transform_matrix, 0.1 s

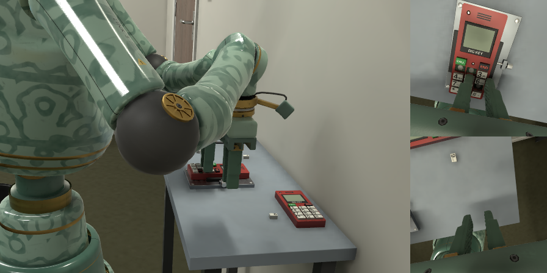R 357 -208 878, 1 -1 -100, 1 -100 1, 20. L 356 -4 824, 0 1 -100, 2 -100 -1, 20. Base. Camera 160 -924 1196, 19 93 -31, 98 -18 6
right matrix: 1.000 0.011 0.008 0.357 0.011 -1.000 -0.005 -0.208 0.008 0.005 -1.000 0.878; gripper: 0.020
left matrix: 1.000 0.023 -0.003 0.356 0.023 -1.000 0.013 -0.004 -0.003 -0.013 -1.000 0.824; gripper: 0.020
base: 0.000 0.000 0.000

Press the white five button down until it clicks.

right matrix: 1.000 0.011 0.008 0.358 0.011 -1.000 -0.006 -0.208 0.008 0.006 -1.000 0.879
left matrix: 1.000 -0.029 -0.002 0.360 -0.029 -1.000 0.004 0.001 -0.002 -0.004 -1.000 0.842
